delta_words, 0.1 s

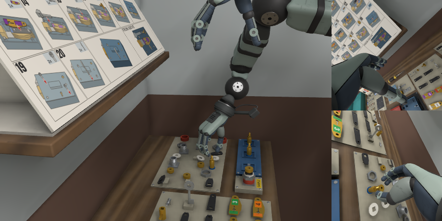R 113 456 867, 0 100 0, -90 0 -43, 25, tips 12 21 104, 20 58 105, 5 58 105, -8 34 55. L 100 86 557, 0 100 0, 100 0 -9, 81, tips 13 10 103, 18 -89 104, 3 -89 105, -11 -90 102. Base. Camera 1320, -2 34 94, 100 6 0

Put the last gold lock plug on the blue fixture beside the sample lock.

R down 20 tipaway 0 open 1t500500500i500500500m500500500r500500500 L left 1 down 1 tipaway 0 B500500500
